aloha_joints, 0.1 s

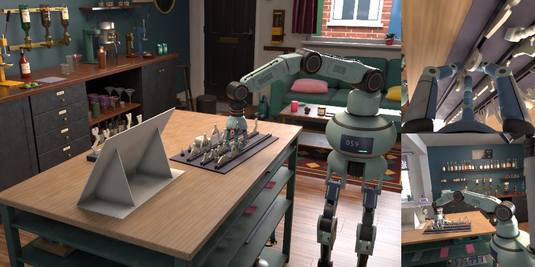R joints 41 64 46 4 66 56, 513 -451 48, 1 0 -100, -14 -99 0, 26, tips 0 -21 146, 18 10 146, -19 10 147. Torso joints 307. Base. Camera 2088 146 683, -85 -41 -32, -44 90 0
[0.712, 1.110, 0.800, 0.074, 1.159, 0.976, 0.18, 0.000, -0.021, 0.146, 0.018, 0.010, 0.146, -0.019, 0.010, 0.147, 0.307, 0.000, 0.000, 0.000]

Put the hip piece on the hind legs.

[0.712, 1.110, 0.800, 0.074, 1.158, 0.976, 0.14, 0.000, -0.016, 0.146, 0.015, 0.008, 0.146, -0.014, 0.008, 0.147, 0.307, 0.000, 0.000, 0.000]
